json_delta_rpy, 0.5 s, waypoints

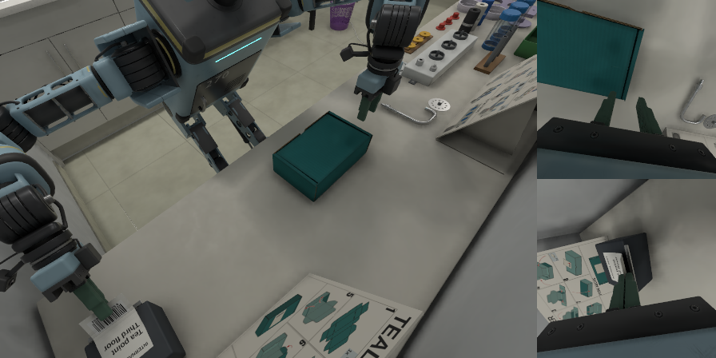R 496 -604 105, 70 -7 -71, -71 6 -70, 0. L 556 106 142, -1 1 -100, 0 100 1, 36. Base. Camera 773 -435 595, -45 38 -81, 70 71 -5

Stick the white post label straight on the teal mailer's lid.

{"right": {"position": {"x": 20.0, "y": -1.3, "z": 53.2}}}
